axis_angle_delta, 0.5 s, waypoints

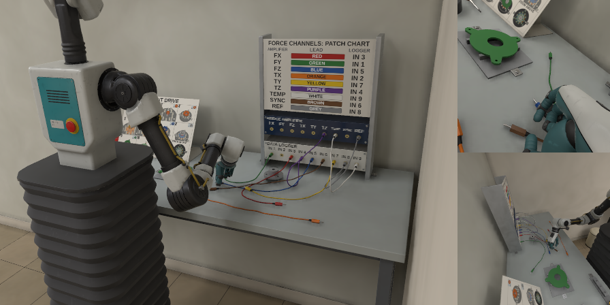R 380 -239 29, -12 23 -97, 89 46 0, 10, tips 17 29 106, 18 65 108, 7 44 74, -10 40 66, -21 39 60. Base. Camera -933 -920 736, 84 40 -36, 41 -91 -5

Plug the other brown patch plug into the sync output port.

position: 0.2 0.2 -3.3; rotation: 0.07 0.01 1.00 3.4; thumb: 0.0 -0.1 0.1; index: 0.0 0.0 0.0; middle: 0.0 0.0 0.0; ring: 0.0 0.0 0.0; little: -0.1 0.0 -0.1
base: 0.0 0.0 0.0
